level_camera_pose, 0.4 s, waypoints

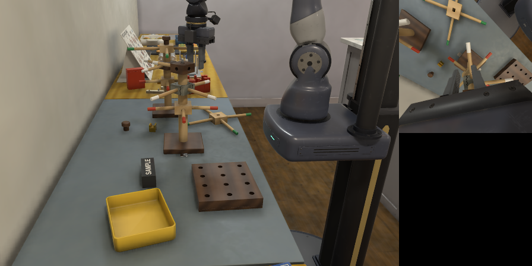R -9 262 1146, -1 100 1, 86 1 -51, 28. Base. Camera 1323, 0 40 91, 100 -1 0
R498565536499600501586501449028 B500500500

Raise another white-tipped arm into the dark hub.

R501580534499600500576501434028
